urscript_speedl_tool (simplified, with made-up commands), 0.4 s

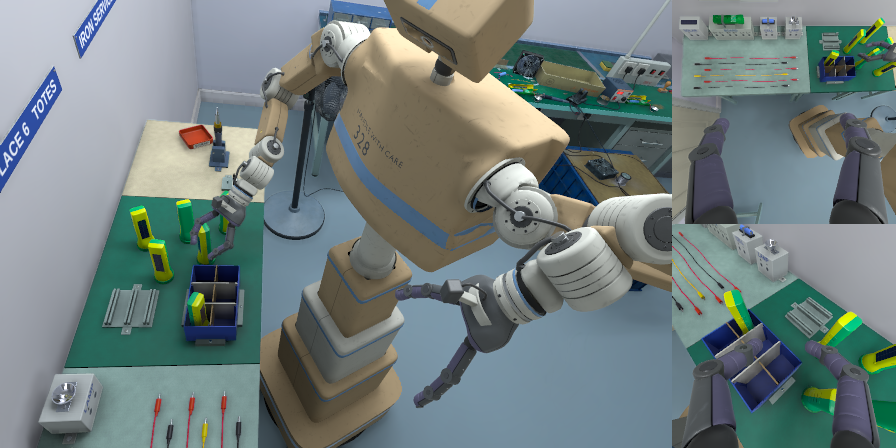R -192 888 659, -48 63 -60, -78 0 63, 49, tips 0 -33 146, 0 33 146. L 196 510 253, -50 87 2, -9 -7 99, 126, tips 0 75 146, 0 -74 147. Base. Camera 1076, 13 74 66, 99 -17 0

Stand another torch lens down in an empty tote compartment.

right: speedl(in_tool([-0.094, 0.137, -0.101, -0.46, 0.01, 0.37]), a=5)
right: rq_move(155)
right: set_thumb([0.000, 0.000, 0.000])
right: set_index([0.000, 0.000, 0.000])
left: speedl(in_tool([0.000, 0.000, 0.000, 0.00, 0.00, 0.00]), a=5)
left: rq_move(0)
left: set_thumb([0.000, 0.000, 0.000])
left: set_index([0.000, 0.000, 0.000])
set_base([0.000, 0.000, 0.000])
